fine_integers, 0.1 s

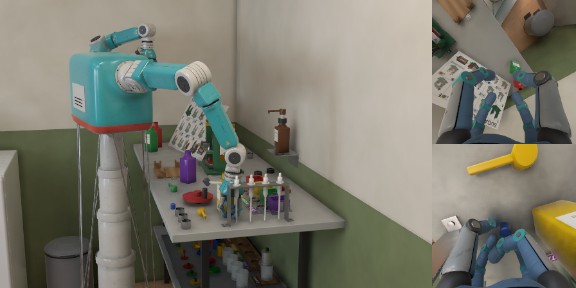R 216 -634 14, -4 14 -99, 97 26 0, 24, tips 0 -19 125, -17 0 87, 0 19 124, -25 0 123. L 303 349 415, -1 0 -100, -99 14 1, 41, tips 0 27 123, 27 0 123, 0 -27 123, -27 0 123. Base. Camera -678 -2239 646, 46 87 -21, 89 -47 0
21640,-63380,1404,-18461,-23960,-1312,2425,0,-1864,12484,-1670,0,8712,0,1901,12398,-2479,0,12336,30347,34892,41476,20570,-23671,-66,4055,0,2693,12302,2692,0,12310,0,-2703,12293,-2690,0,12324,0,0,0

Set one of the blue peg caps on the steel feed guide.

21639,-63382,1411,-18464,-23959,-1309,1419,0,-1132,12362,-1670,0,8743,0,1510,12444,-2532,0,12331,30341,34894,41473,20567,-23669,-67,4077,0,2696,12250,2659,0,12300,0,-2712,12289,-2724,0,12323,-6,0,0
